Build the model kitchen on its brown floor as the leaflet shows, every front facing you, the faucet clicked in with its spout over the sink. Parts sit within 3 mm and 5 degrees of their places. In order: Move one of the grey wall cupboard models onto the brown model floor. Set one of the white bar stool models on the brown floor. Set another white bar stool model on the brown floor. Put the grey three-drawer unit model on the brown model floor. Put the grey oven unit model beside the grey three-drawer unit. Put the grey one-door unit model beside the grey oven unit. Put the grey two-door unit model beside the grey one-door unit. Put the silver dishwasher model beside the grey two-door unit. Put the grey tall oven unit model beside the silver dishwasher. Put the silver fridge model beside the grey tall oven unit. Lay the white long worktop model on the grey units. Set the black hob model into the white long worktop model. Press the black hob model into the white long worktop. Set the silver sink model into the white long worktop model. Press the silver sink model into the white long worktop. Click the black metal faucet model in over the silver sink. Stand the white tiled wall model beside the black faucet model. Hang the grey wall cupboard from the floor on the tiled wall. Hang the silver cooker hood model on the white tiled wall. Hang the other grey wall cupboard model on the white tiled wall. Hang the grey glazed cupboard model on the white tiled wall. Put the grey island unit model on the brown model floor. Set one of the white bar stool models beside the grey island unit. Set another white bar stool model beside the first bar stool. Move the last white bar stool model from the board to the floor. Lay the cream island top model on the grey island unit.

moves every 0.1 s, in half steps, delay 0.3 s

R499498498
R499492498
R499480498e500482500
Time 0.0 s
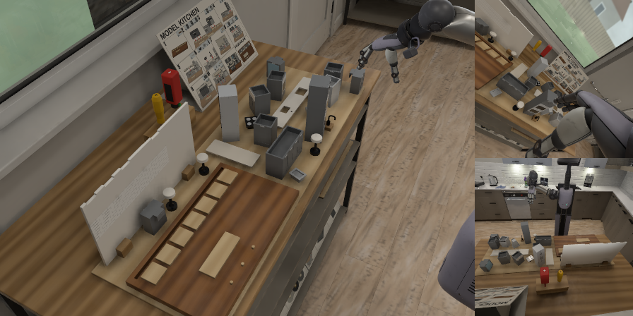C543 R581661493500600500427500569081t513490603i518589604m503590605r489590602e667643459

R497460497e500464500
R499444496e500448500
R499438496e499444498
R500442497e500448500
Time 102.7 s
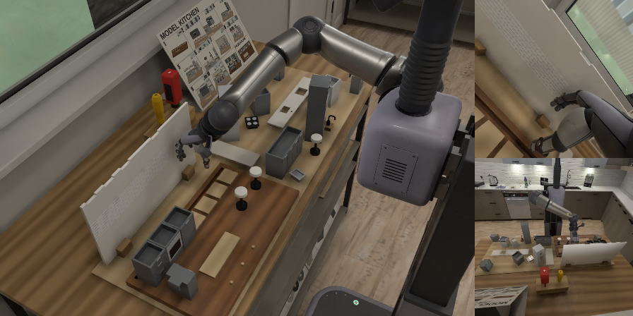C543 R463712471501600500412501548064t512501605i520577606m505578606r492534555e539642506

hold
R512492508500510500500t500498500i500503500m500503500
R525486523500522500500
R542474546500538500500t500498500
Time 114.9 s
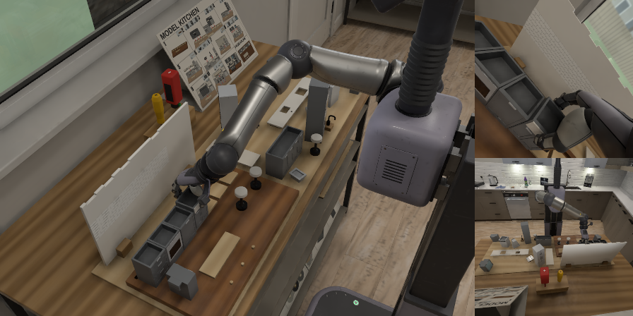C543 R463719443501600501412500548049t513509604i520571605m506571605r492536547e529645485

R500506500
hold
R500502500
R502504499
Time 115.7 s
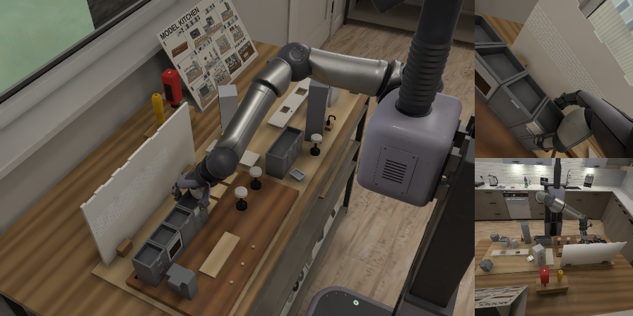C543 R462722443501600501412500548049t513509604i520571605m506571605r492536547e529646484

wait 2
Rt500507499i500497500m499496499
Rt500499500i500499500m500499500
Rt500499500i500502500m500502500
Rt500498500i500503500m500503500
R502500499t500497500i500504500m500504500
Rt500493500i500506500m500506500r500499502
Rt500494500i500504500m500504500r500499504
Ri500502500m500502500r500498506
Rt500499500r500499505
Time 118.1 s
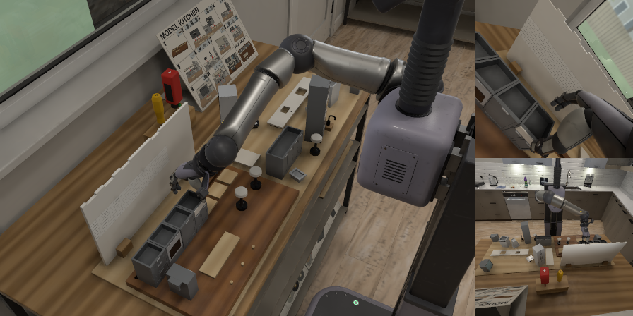C543 R462712443501600501412500548064t512501604i520578605m505578605r492534555e530641485

B500494500
B500483500
B500469500
B500458500
B500448500
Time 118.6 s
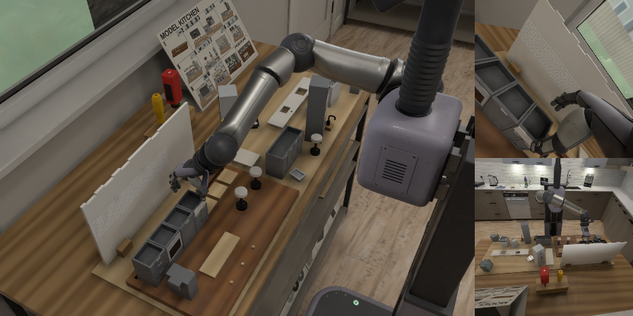C543 R463712443501600501412500548064t512501604i520578605m505578605r492534555e530641486

B499441500
B499435500
B500433499
B500433499
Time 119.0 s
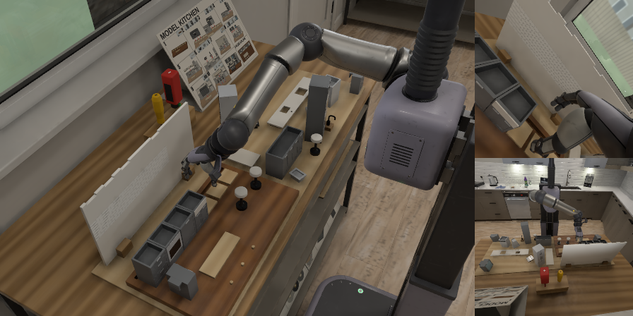C543 R470712457501600501412500548064t512501604i520578605m505578605r492534555e538641500

B500436500
B500441500
B500448500
B499458500
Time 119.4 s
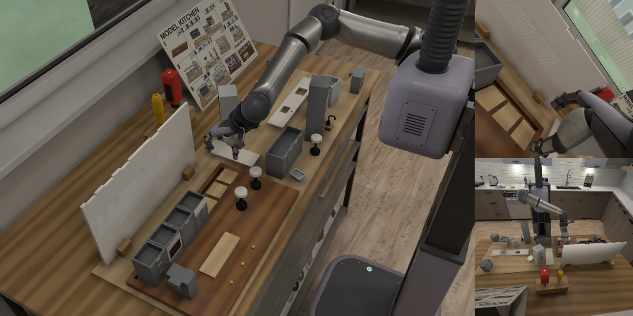C543 R484712482501600501412500548064t512501604i520578605m505578605r492534555e551641524

B499469500
B500482500
hold
hold
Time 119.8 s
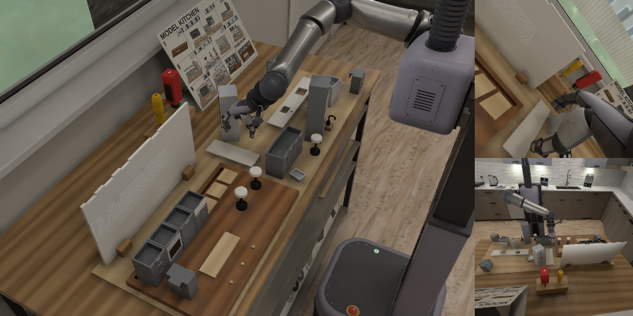C543 R495712502501600500412500548064t512501604i520578605m505578605r492534555e562641544

hold
hold
hold
hold
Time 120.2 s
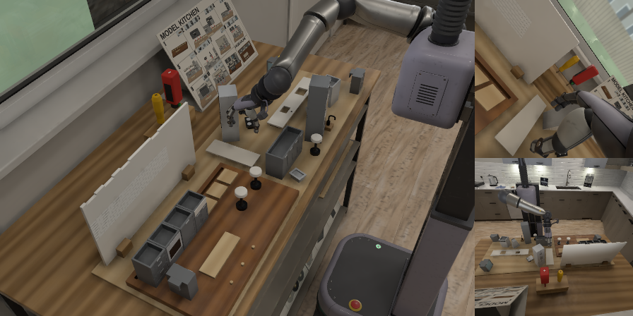C543 R497712505501600501412500548064t512501604i520578605m505578605r492534555e564641547

hold
hold
R511494507500490500500t500498500i500502500m500502500
R520488517500478500500
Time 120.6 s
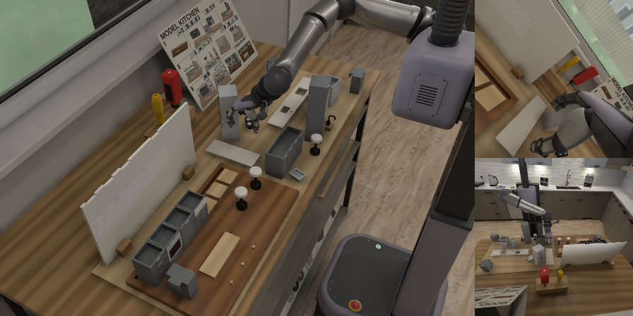C543 R497712505501600501412500548064t512501604i520578605m505578605r492534555e564641548

R533478532500462500500m500502500
R543472542500448500500
R554466551500436500500e561470606
R559462554500430500500e573476611
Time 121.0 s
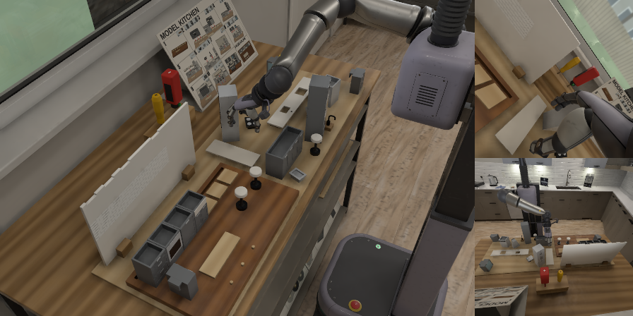C543 R498711506501600501410500543067t512500604i520579605m506579605r492534555e565640550

R562460558500428500500
R562462558500428500500
R562462558499428498500
R561462556499428498500e590506581
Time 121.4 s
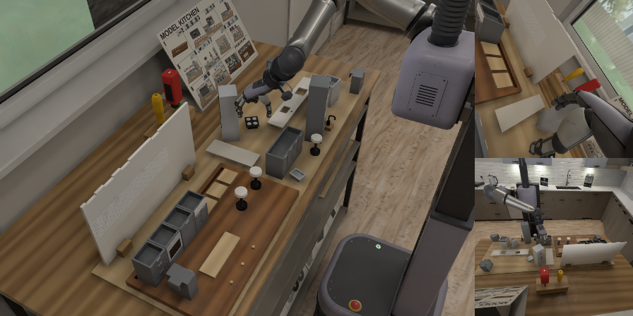C543 R506706514500600501400500510068t512499604i520580605m506580605r492534555e575634567

R559462557499426498500e588522575
R559462557500426500500e582540569
R561462559500426500500e576548559
R562464558500426500500e567550548
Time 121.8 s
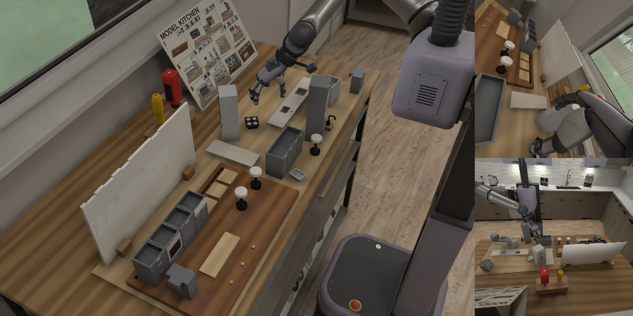C543 R518699526500600501408500462068t512499604i520580605m506580605r492534555e594634586

R561462556500426497500e555548537
R559462557500426497500e543538526
R559464557500426497500
R559466557500426497500
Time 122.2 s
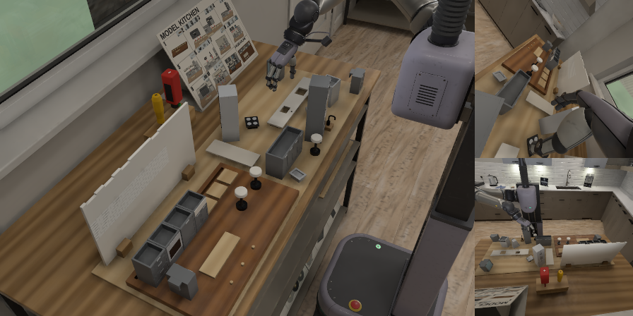C543 R527693535499600501429500430068t512499604i520580605m506580605r492534555e604640593

R561474556500426497500
R561484556500426497500
R561504556500426497500
R561524556500426497500
